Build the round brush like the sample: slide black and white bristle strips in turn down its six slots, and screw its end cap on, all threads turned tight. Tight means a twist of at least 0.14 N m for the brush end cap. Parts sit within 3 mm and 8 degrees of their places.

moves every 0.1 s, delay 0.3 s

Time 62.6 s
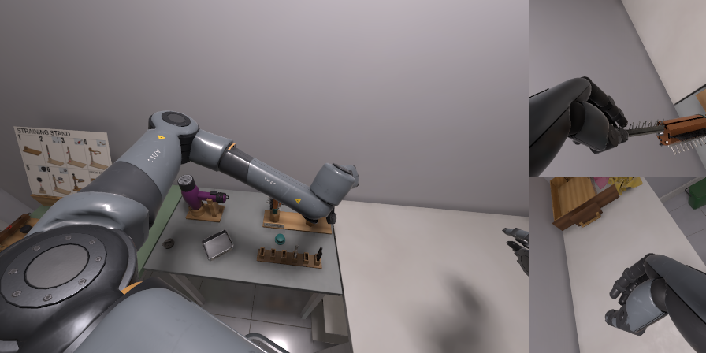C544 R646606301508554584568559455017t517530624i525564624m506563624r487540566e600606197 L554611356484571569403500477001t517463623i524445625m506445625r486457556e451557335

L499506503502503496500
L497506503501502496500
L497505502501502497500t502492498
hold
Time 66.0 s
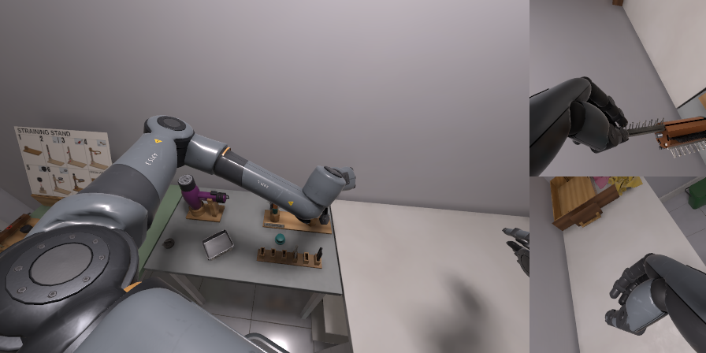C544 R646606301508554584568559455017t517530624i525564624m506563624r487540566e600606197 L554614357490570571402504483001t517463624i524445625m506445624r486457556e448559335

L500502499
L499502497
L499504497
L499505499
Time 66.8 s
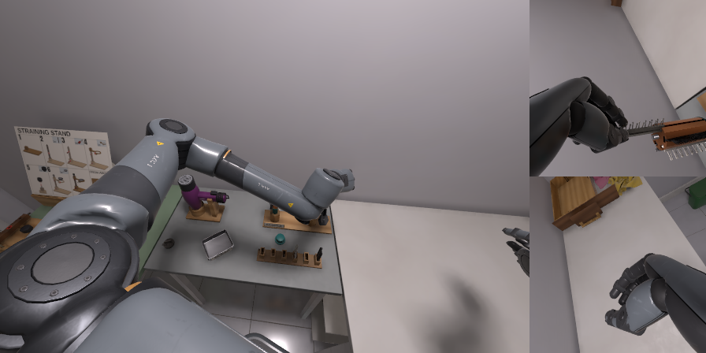C544 R646606301508554584568559455017t517530624i525564624m506563624r487540566e600606197 L554617358491570571401504483001t517463624i524445625m506445625r486457556e448561335

hold
L500506500
L499512500501500500500
L499518500e503507499
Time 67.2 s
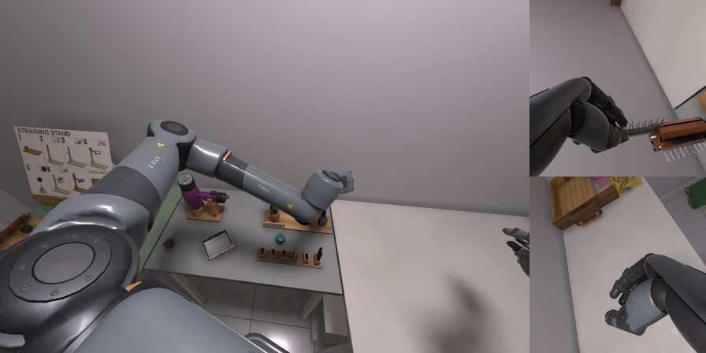C544 R646606301508554584568559455017t517530624i525564624m506563624r487540566e600606197 L554618358491570571401504483001t517463624i524445625m506445625r486457556e448561335

L500521500
L500522500
L500521499
L500516500
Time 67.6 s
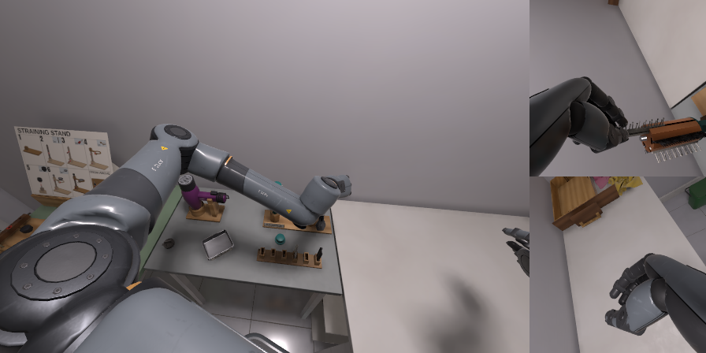C544 R646606301508554584568559455017t517530624i525564624m506563624r487540566e600606197 L554623358491569572401504483001t517463624i524445625m506445625r486457556e449564334

L500511500t501494498i500505498m500502499
L499506500t500498500i500502500m500501500
Lt500501500i500499500m500499500
Lt500501500i500499500m500498500
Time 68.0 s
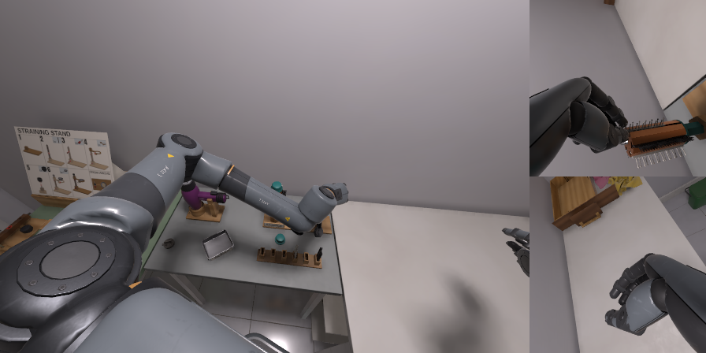C544 R646606301508554584568559455017t517530624i525564624m506563624r487540566e600606197 L554631358491569572401504483001t517463624i524445625m506445624r486457556e450568333

Lt500502500i500498500m500498500
Lt500503500i500497500m500497500
Lt501506500i501494500m500495500r500501502
Lr500501505
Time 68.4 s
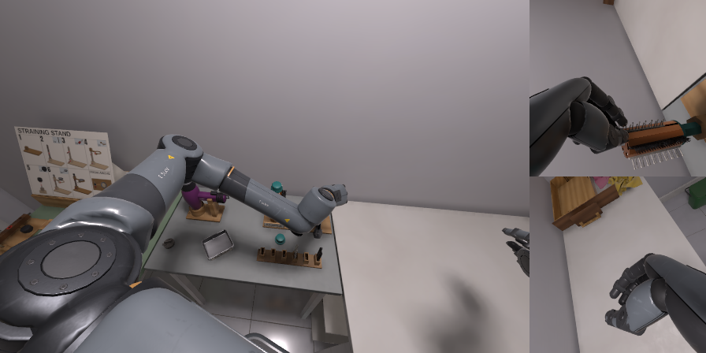C544 R646606301508554584568559456017t517530624i525564624m506563624r487540566e600606197 L554632358491569572401504483004t517464624i524443625m506444625r486457556e450569333

Lt500503500i500497500r500503506
Li500500499r500502506
Lt499499500r500501505
Lt500499500r500500504
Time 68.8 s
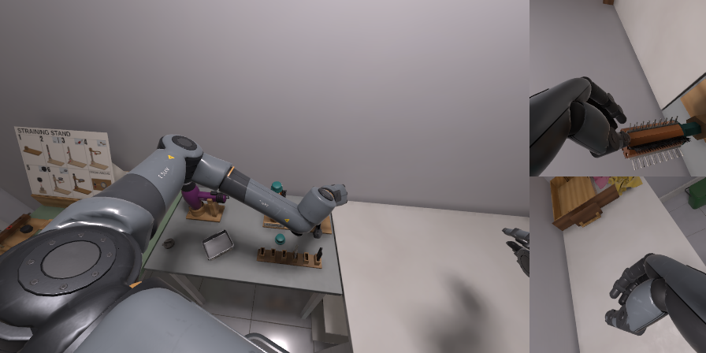C544 R646606301508554584568559455017t517530624i525564624m506563624r487540566e600606197 L554632358491569571401504483014t517469624i525438625m506439625r487458559e450569333

hold
hold
L500488496t500502500i500498500m500498500
L500476489500502500500e497486503
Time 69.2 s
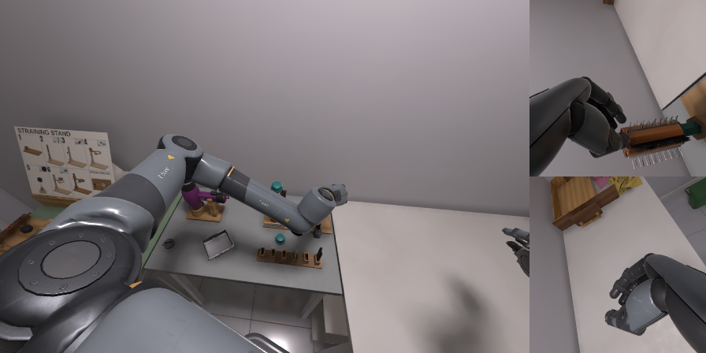C544 R646606301508554584568559455017t517530624i525564624m506563624r487540566e600606197 L554632358491569571401504483014t517469624i525439624m506438625r487460566e450569333

L497469476498505501500t500501500e492479504
L494471464497509501500e488482502
L491484454496511501500e485490500
L489501449495511500500e488500498
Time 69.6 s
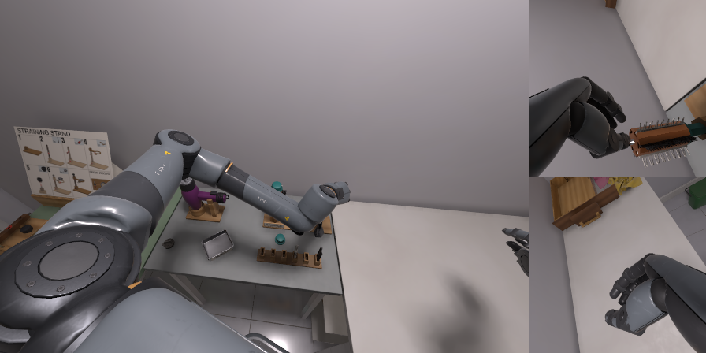C544 R646606301508554584568559455017t517530624i525564624m506563624r487540566e600606197 L554626355492570571401504486017t517470624i525437624m506437625r487460566e449567334

L489520452495511501500e490511497
L491535458495512501500e491518496
L492545465495512501500e493523494
L493548471495512500500e494523493
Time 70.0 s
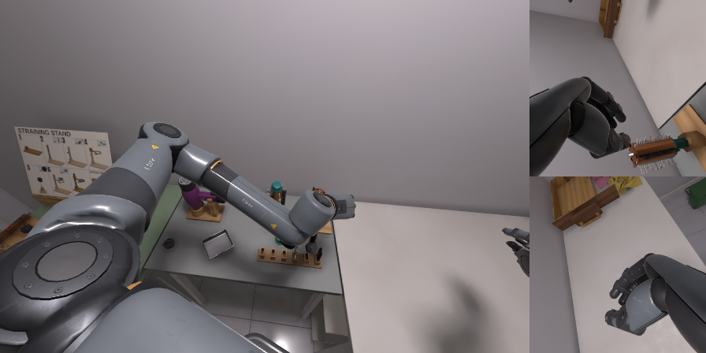C544 R646606301508554584568559456017t517530624i525564624m506563624r487540566e600606197 L551622335503574567400503501017t517470624i525437624m506436625r487460566e444562334

L494548475495512500500
L495546479496511501500
L496538484497508501500
L498527489497506500500
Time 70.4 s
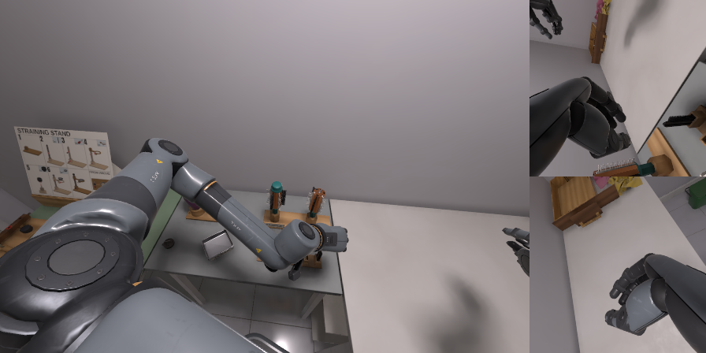C544 R646606301508554584568559455017t517530624i525564624m506563624r487540566e600606197 L547641320513578561402502519017t517470624i525437624m506436625r487460566e441571332

L499514495
hold
hold
hold
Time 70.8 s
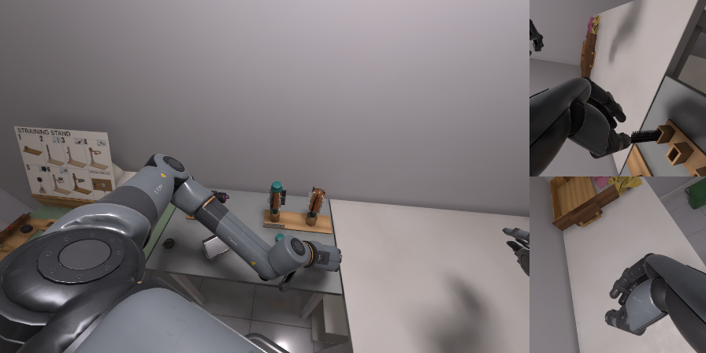C544 R646606301508554584568559455017t517530624i525564624m506563624r487540566e600606197 L546656314519581556404502529017t517470624i525437624m506436625r487460566e440580328

hold
L502510508
L505520515499500500500
L506524517e506509497
L505520515
L502512508
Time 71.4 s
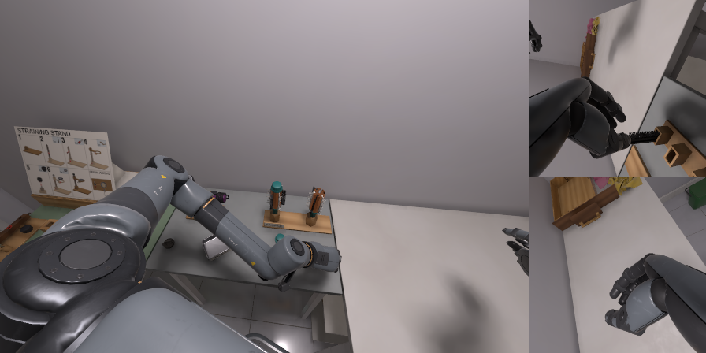C544 R646606301508554584568559456017t517530624i525564624m506563624r487540566e600606197 L547657315519581555405502530017t517470624i525437624m506436625r487460566e440581328

L500504502
hold
L500500500t500496500i500502500m500503500
Lt500493500i500504500m500505500
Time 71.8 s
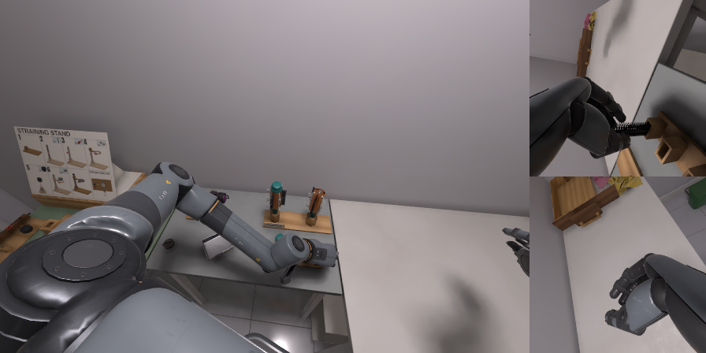C544 R646606301508554584568559455017t517530624i525564624m506563624r487540566e600606197 L549666321519582555405502530017t517470624i525437624m506436625r487460566e441584326

Lm500505500
Lt500494500i500504500m500505500
Lt500494500i500504500m500505500
Lt500494500i500504500m500505500
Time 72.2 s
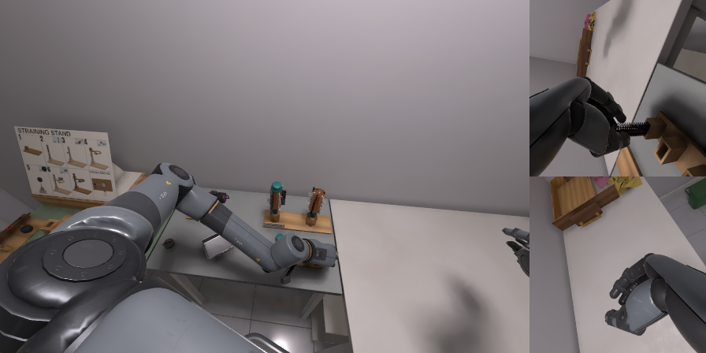C544 R646606301508554584568559455017t517530624i525564624m506563624r487540566e600606197 L549666321519581555405503530012t517467624i525438624m506439625r487460566e442585327

Lt500498499i500501500m500501499
Lt501494497i500502499m500502498
Lt501490496i500503498m500504497r500500497
hold
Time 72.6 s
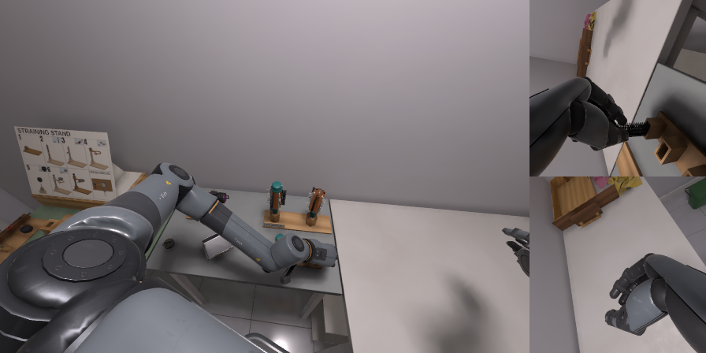C544 R646606301508554584568559455017t517530624i525564624m506563624r487540566e600606197 L549666321519581555405503530003t516462625i524442625m506444626r487460566e442585327

Lt501492498r500500497
L500497500i500504499r500500497
L500487500r500500497
L500474501500499500500
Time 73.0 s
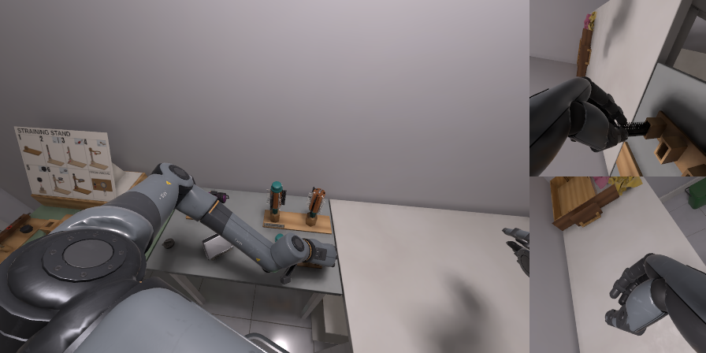C544 R646606301508554584568559455017t517530624i525564624m506563624r487540566e600606197 L549666321519581555405503530002t517461623i525442624m506444624r487460564e441585326

L501461503500492500500r500500497
L503453506500483500500e507478510
L504451511501476500500
L505453516501471501500r500499498
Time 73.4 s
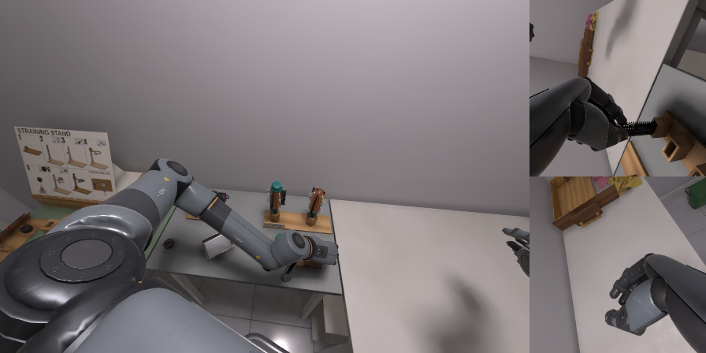C544 R646606301508554584568559455017t517530624i525564624m506563624r487540566e600606197 L549660321519582555404503529002t517461624i525442624m506444624r487460561e441581328

L506455520500468501500
L507455522500468500500e530493504
L508457524501468500500r500499499e534491504
L510457526501468500500
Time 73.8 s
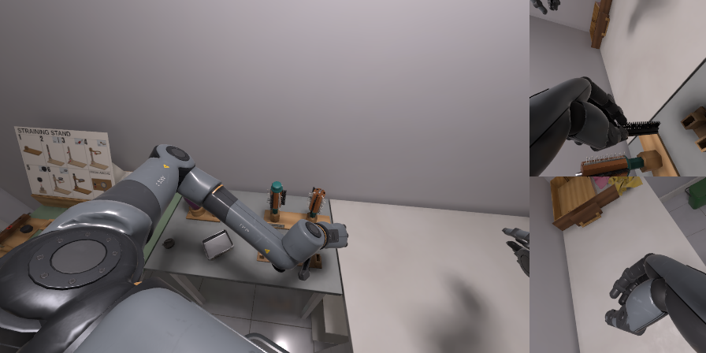C544 R646606301508554584568559455017t517530624i525564624m506563624r487540566e600606197 L550640326501581558400503497002t517461624i525442624m506444624r487460558e445574331

L511458527501468500500
L511459529501468501500
L512464534500468501500
L513472539500468500500
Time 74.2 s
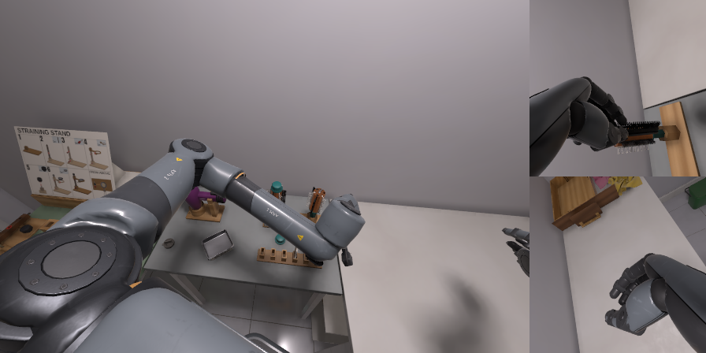C544 R646606301508554584568559455017t517530624i525564624m506563624r487540566e600606197 L552622336475582552412503453002t517461624i525442624m506444624r487458557e458571333

L513487542501469500500e540493489
L512501541501473500500e539495487
L509509534501481500500e529498488
L506512524501488499500e519500491
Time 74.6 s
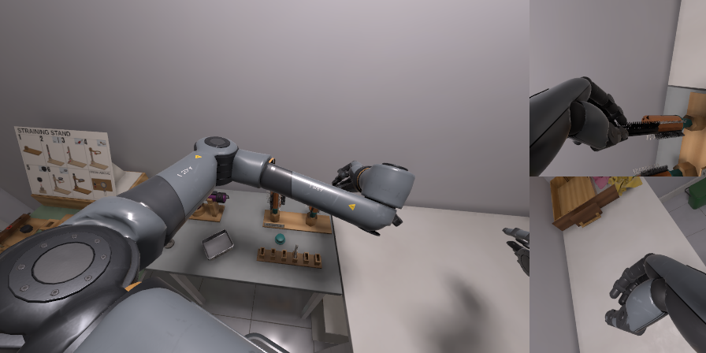C544 R646606301508554584568559455017t517530624i525564624m506563624r487540566e600606197 L556607350454582535443503418002t517461624i525442624m506444624r487458557e475568331

L502508513e509500496
Le502501499
hold
hold
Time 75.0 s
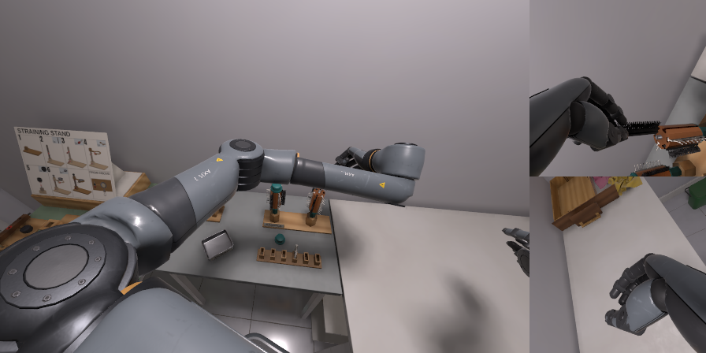C544 R646606301508554584568559455017t517530624i525564624m506563624r487540566e599606197 L560610364445581519472503404002t517461624i525442624m506444624r487458557e488567325

L499503497499502499500
L498506495497503499500
L497507497496503499500
L497506500497502499500
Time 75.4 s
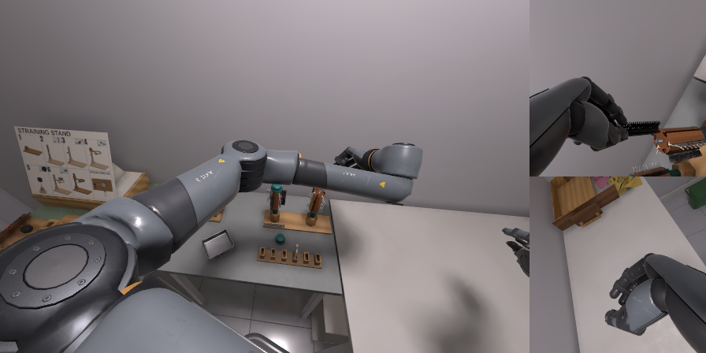C544 R646606301508554584568559455017t517530624i525564624m506563624r487540566e600606197 L560610364446582519471504404002t517461624i525442624m506444624r487458557e488567325

hold
L499501500
hold
hold
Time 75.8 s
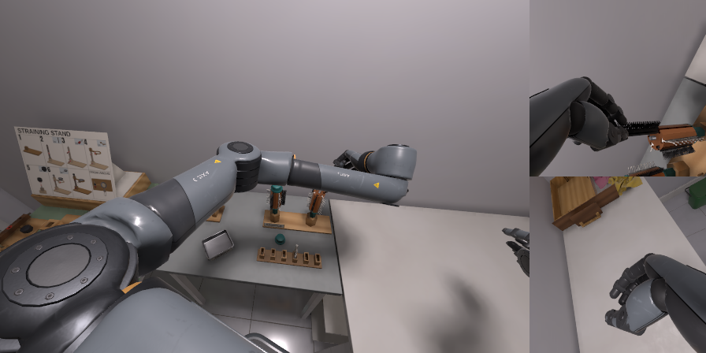C544 R646606301508554584568559455017t517530624i525564624m506563624r487540566e600606197 L559613363447583518468500405002t517461624i525442624m506444624r487458557e485569326

hold
L499502501
L498504502500501500500
L498505503
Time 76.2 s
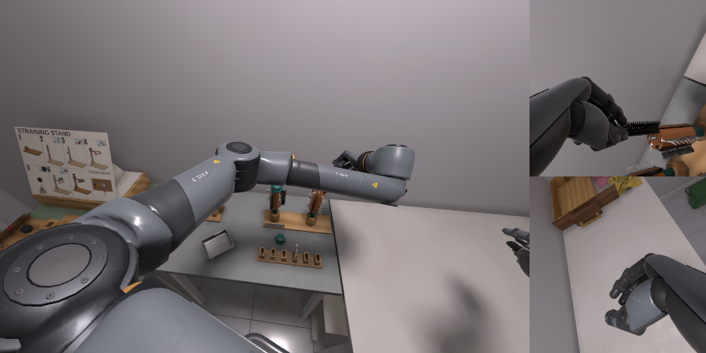C544 R646606301508554584568559455017t517530624i525564624m506563624r487540566e600606197 L559613363448583518467500405002t517461624i525442624m506444624r487458557e484569326

L498504502
L500502500
L501502498
L501503499
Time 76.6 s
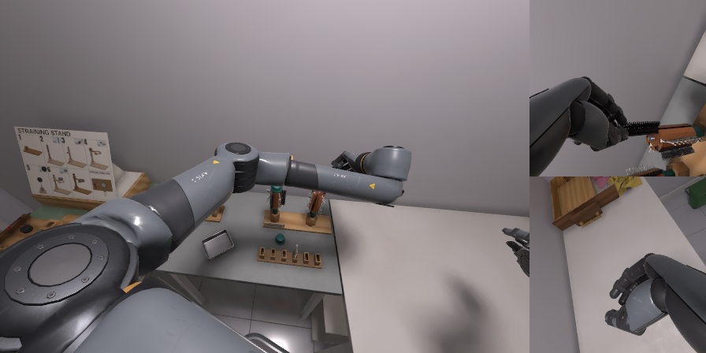C544 R646606301508554584568559455017t517530624i525564624m506563624r487540566e600606197 L558615364448583518467500406002t517461624i525442624m506444624r487458557e484569327

L500505500
L500505500
L500504500m500503499r500499500
hold
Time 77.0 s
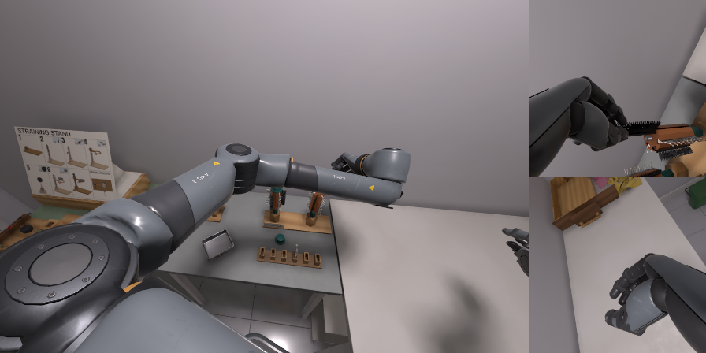C544 R646606301508554584568559455017t517530624i525564624m506563624r487540566e600606197 L558616364448583518467500406002t517461624i525442624m506444624r487458557e484570326

hold
hold
L500505499
L500512499
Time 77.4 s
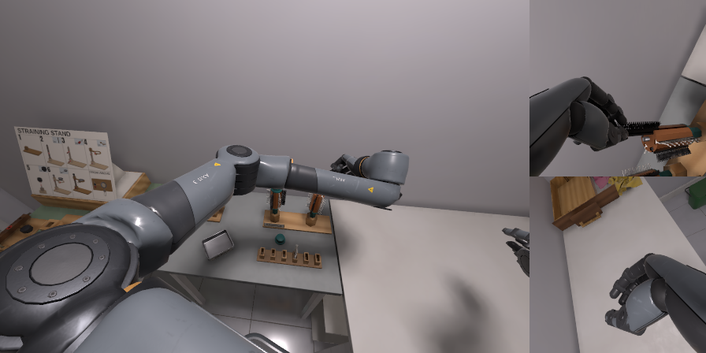C544 R646606301508554584568559455017t517530624i525564624m506563624r487540566e600606197 L558617364448583518467500406002t517461624i525442624m506443625r486457557e484571326

L499518500
L499521500
L500522500
L500521500
L500516500
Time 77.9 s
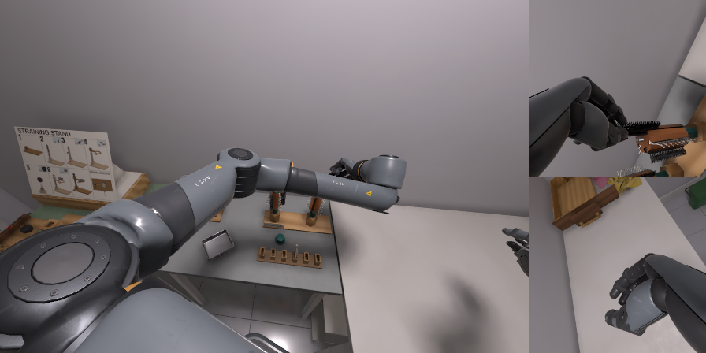C544 R646606301508554584568559455017t517530624i525564624m506563624r487540566e600606197 L558622364448583518467500406002t517461624i525442624m506443625r486457557e484573325

L500510500t501494498m500503499
L500505500t500498500i500501500m500501500
Lt500501500i500499500m500499500
Lt500501500i500499500m500498500
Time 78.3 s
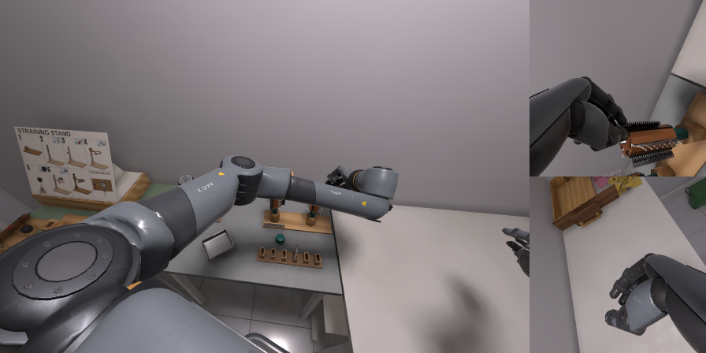C544 R646606301508554584568559455017t517530624i525564624m506563624r487540566e600606197 L558630364447583518467499406002t517461624i525442624m506443625r486457557e485577323

Lt500502500i500498500m500498500
Lt500502500i500497500m500497500
Lt500504500i500496500m500497500
Lt500504500i500498500r500500501
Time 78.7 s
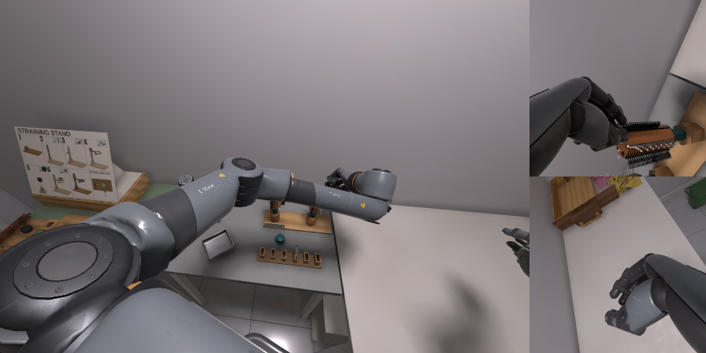C544 R646606301508554584568559455017t517530624i525564624m506563624r487540566e600606197 L558632364448583518467500406005t517463624i525441625m506442625r486457557e485577323

Lt500504500i500501500r500501505
Li500501500r500503506
Lr500502507
Lr500501505
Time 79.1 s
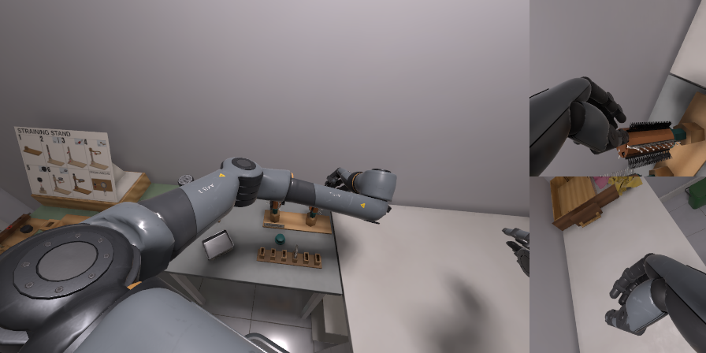C544 R646606301508554584568559455017t517530624i525564624m506563624r487540566e600606197 L558632364448583518467500406011t517466624i525437625m506439625r486457557e485577323

Lr500500504
hold
hold
L500487497499501499500t500502500i500498500m500498500e497493505
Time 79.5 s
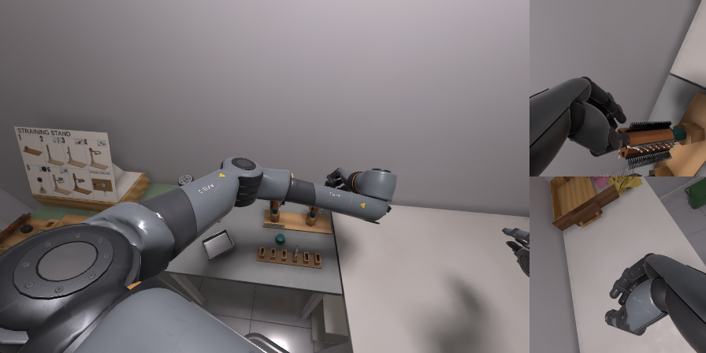C544 R646606301508554584568559455017t517530624i525564624m506563624r487540566e600606197 L558632364448583518467500406013t516468624i525438625m506439625r487460564e485577323

L500475493498504499500e490488509
L494470486495512496500e472489516
L485474478492520494500e453493519
L475481473490524492500
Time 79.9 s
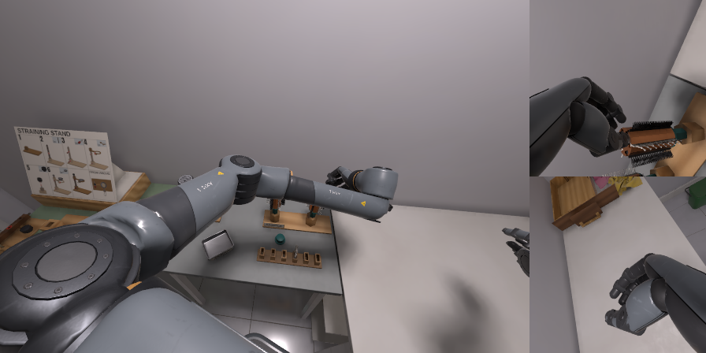C544 R646606301508554584568559455017t517530624i525564624m506563624r487540566e599606197 L559628363449584518465499406015t516469624i525437625m506438625r487460567e484576324

L470490470489526492500
L469501469489526492500
L471509469488526492500
L473516471488527492500
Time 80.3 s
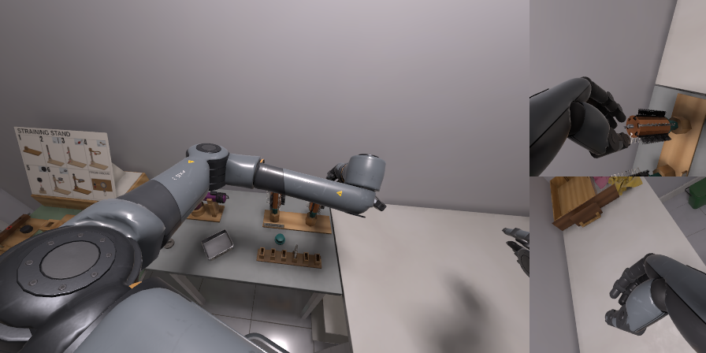C544 R646606301508554584568559456017t517530624i525564624m506563624r487540566e600606197 L552619354463590522439494421017t516470624i525436625m506437625r487460567e467573331

L475522473488527492500e442499488
L476528476488527492500e449496486
L478531479488526491500e457495485
L481533481488527491500
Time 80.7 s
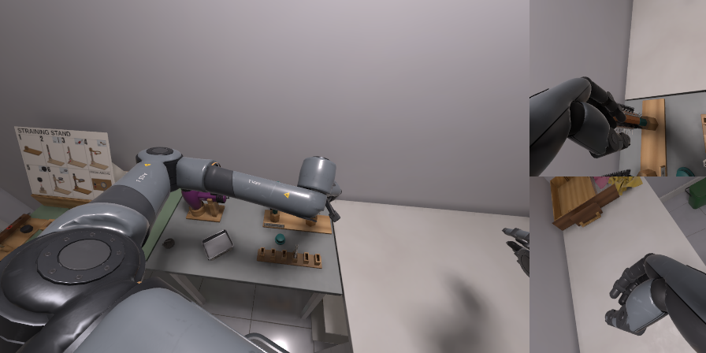C544 R646606301508554584568559456017t517530624i525564624m506563624r487540566e600606197 L541623341482597518412492452017t516470624i525436625m506437625r487460567e440575330

L483535483488527492500
L485536485489525492500
L487534488490523492500
L490528491492518493500
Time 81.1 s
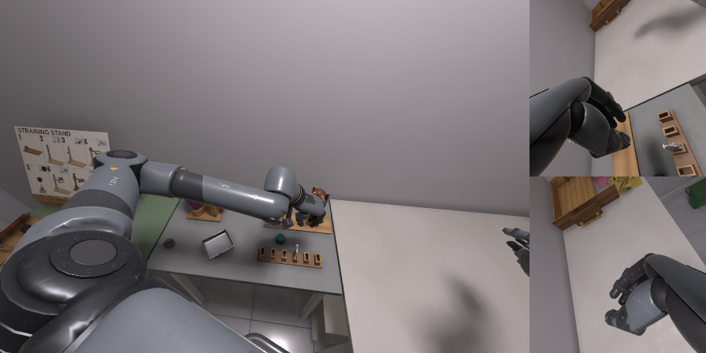C544 R646606301508554584568559456017t517530624i525564624m506563624r487540566e600606197 L533637332498600505400499491017t516470624i525436625m506437625r487460567e422573325

L493521494494512495500
L496512496496506498500
hold
hold
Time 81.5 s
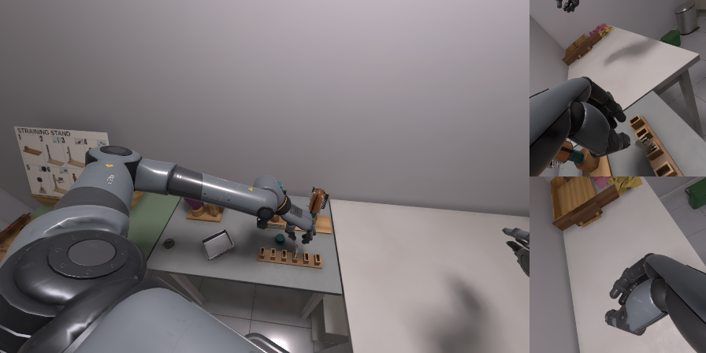C544 R646606301508554584568559455017t517530624i525564624m506563624r487540566e600606197 L528650326508599492403509521017t516470624i525436625m506437625r487460567e419570324

hold
L501514500
L502527500499500500500
L502531499
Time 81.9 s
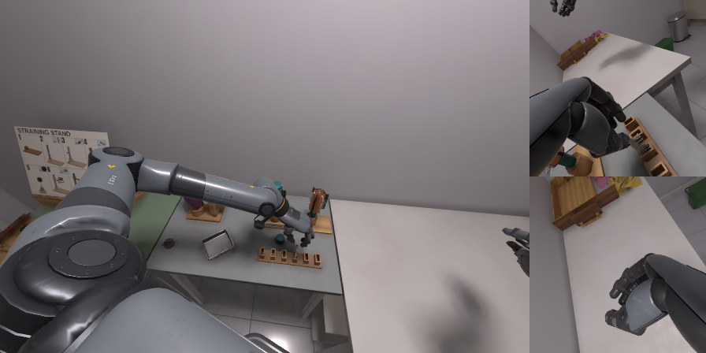C544 R646606301508554584568559455017t517530624i525564624m506563624r487540566e600606197 L527652326508599489404511524017t516470624i525436625m506437625r487460567e420570325

L501526498e509512500
L500516498
hold
hold
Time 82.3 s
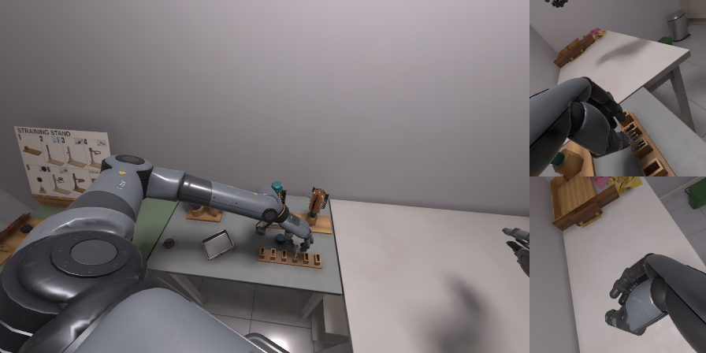C544 R646606301508554584568559455017t517530624i525564624m506563624r487540566e600606197 L528662325508599488404511524017t516470624i525436625m506437625r487460567e423576324

Lt500495500i500503500m500504500
Lt500493500i500505500m500506500
Lt500493500
Lt500493500i500505500m500506500
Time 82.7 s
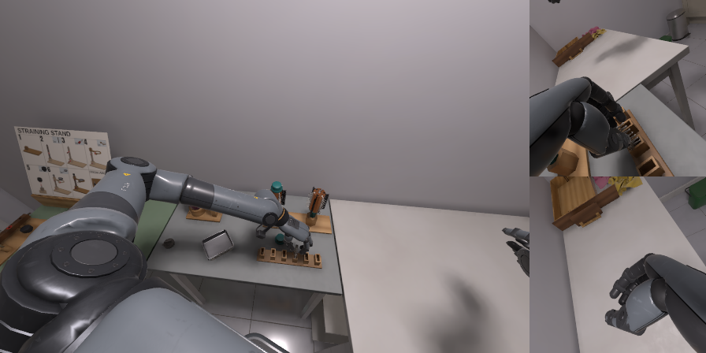C544 R646606301508554584568559455017t517530624i525564624m506563624r487540566e600606197 L528664325508599488404511524017t516470624i525436625m506437625r487460567e424577325

Lt500494500i500505500m500506500
Lt500498499i500505500m500504499
Lt501495498i500501499m500502498
Lt501490496i500502498m500503497r500500498
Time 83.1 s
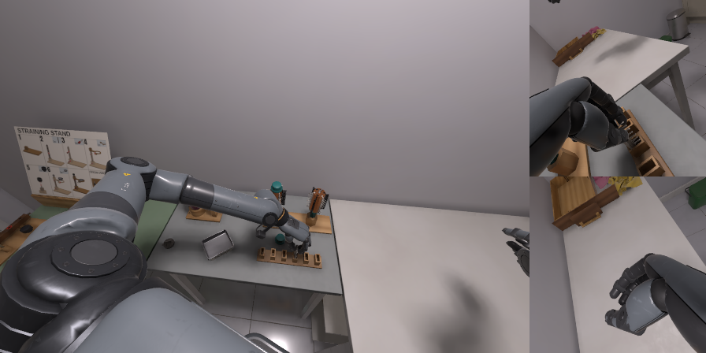C544 R646606301508554584568559455017t517530624i525564624m506563624r487540566e600606197 L528664325508599488404511524004t516463624i524442625m506443625r487460567e424577324

Lt502488496i500502498m500504498r500500497
Li500504499
Lt501491497r500500497
Lm500505498r500500497
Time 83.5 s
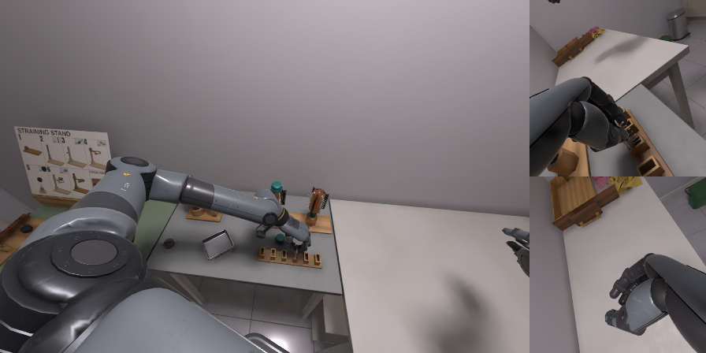C544 R646606301508554584568559455017t517530624i525564624m506563624r487540566e600606197 L528664325508599488404511524002t516461624i524442624m506444625r487460565e424577324

hold
L500498500r500500497
L500487500
L500474501500498500500
L500463503500490500500r500499498
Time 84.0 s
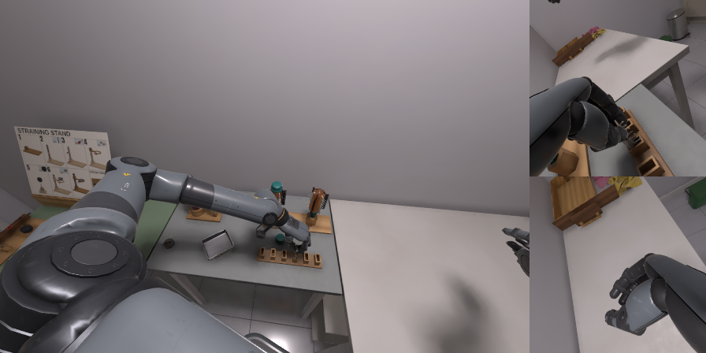C544 R646606301508554584568559455017t517530624i525564624m506563624r487540566e600606197 L528664325508599488404511524001t516461624i524443625m506444625r487460561e424577324

L500458505500480500500
L501459507500472501500
L501463509500467500500r500499498
L502466512500464500500
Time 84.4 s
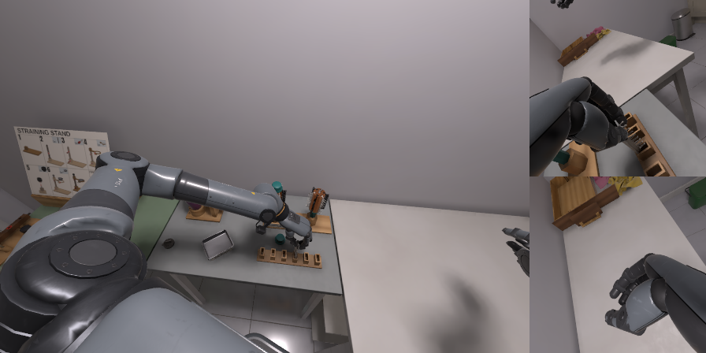C544 R646606301508554584568559455017t517530624i525564624m506563624r487540566e600606197 L528655326509599489402511518001t516461624i524443625m506444625r487460559e420572324

L503468515500463500500
L506468516501463500500
L508469517501464499500
L510470518501464500500
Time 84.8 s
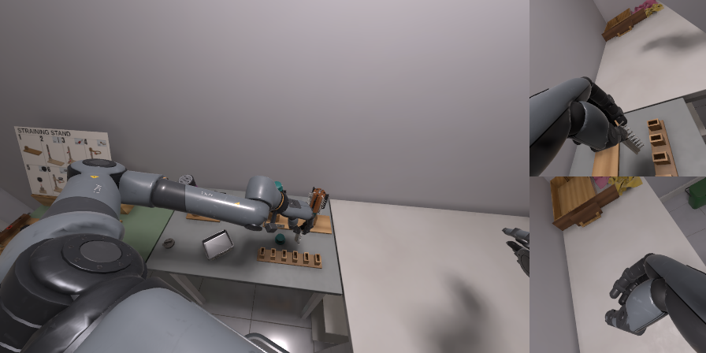C544 R646606301508554584568559456017t517530624i525564624m506563624r487540566e600606197 L529638330512599493404510473001t516461624i524443625m506444625r487458557e412575318

L511471519500464500500
L513471519500464500500
L515472519500464501500
L516474520500464501500
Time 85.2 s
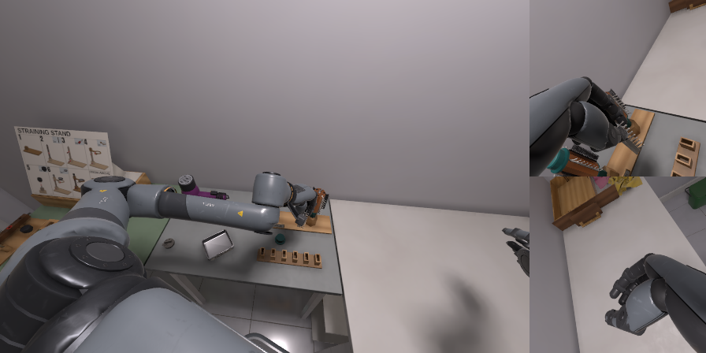C544 R646606301508554584568559455017t517530624i525564624m506563624r487540566e600606197 L532625337515599501432511428001t516461624i524443625m506444625r487458556e416584317

L517475521501464501500e562502514
L518478522500463501500e564497511
L519482523500465501500e561486511
L519489522500469502500e546456521
